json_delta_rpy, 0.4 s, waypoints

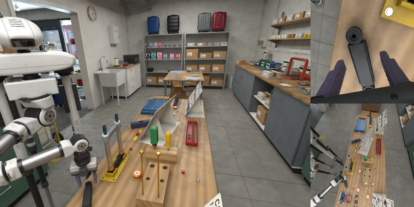R 490 130 63, 0 -1 -100, 25 97 -1, 60. Base. Camera 1182 107 685, -80 48 -35, 53 85 -3

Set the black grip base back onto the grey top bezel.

{"arm": {"position": {"x": 28.5, "y": -14.6, "z": -30.9}, "rotation": {"roll": 0.0, "pitch": 0.1, "yaw": 0.2}}, "base": {"forward": -0.1, "left": 0.1, "turn_left": 0.0}}
